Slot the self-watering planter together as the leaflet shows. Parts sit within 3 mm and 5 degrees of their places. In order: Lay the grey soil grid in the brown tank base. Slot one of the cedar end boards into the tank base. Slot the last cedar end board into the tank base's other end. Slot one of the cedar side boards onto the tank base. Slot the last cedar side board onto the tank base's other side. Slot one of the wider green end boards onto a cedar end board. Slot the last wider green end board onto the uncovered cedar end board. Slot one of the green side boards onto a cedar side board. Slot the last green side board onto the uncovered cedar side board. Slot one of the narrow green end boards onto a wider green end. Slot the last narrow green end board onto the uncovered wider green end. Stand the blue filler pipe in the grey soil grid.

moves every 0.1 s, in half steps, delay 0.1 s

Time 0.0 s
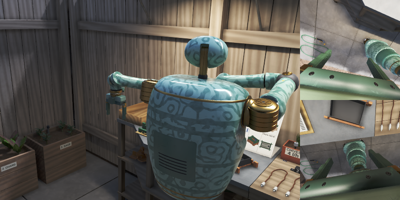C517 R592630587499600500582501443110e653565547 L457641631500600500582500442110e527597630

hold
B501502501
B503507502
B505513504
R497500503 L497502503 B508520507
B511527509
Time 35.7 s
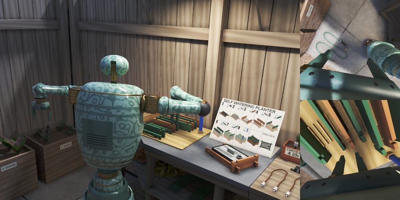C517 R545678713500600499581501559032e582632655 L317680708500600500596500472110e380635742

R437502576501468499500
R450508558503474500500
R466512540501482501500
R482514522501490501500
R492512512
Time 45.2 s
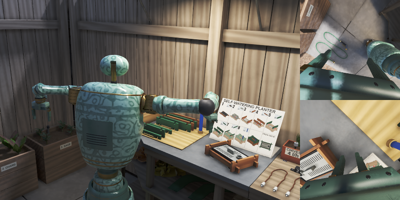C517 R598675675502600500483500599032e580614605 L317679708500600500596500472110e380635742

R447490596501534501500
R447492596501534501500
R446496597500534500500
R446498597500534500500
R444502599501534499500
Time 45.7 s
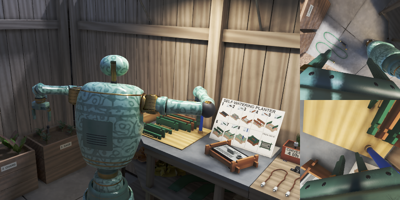C517 R585674701501600499513500599032e586626628 L317679708500600500596500472110e380635742

R444504596503534500500e494528602
R444508596503534500500e488516599
R447508596500534500500e480516601
R446510597500534500500
R446510597503534500500
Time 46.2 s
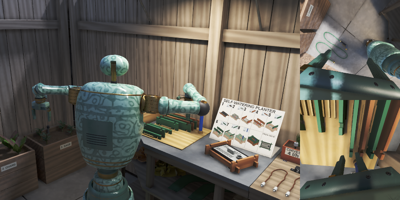C517 R571676726500600499542501591032e582632655 L317679708500600500596500472110e380635742

R447512593503532500500
R452512583503530500500
R462514565501524499500
R474518543501516499500
R486516524501508501500
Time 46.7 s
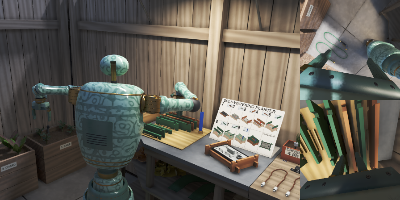C517 R559679745500600499562500578032e572634675 L317680709500600500596500472110e380635742

R492514512501504501500
hold
R500502500
hold
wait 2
R501514501
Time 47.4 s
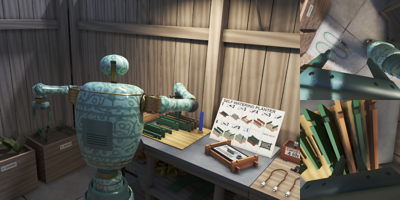C517 R559681747500600500563500577032e571635676 L317680708500600500596500472110e380635742

R501528501500502500500
R500534500
R500528500
R500522500
R500516500
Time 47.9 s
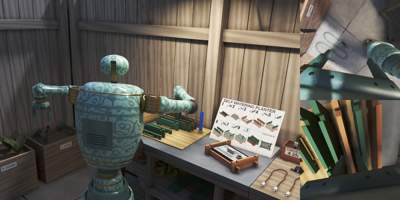C517 R559688748500600500564500577032e570638676 L317680708500600500596500472110e380635742

R499510499
hold
hold
R500498500500500500468
hold
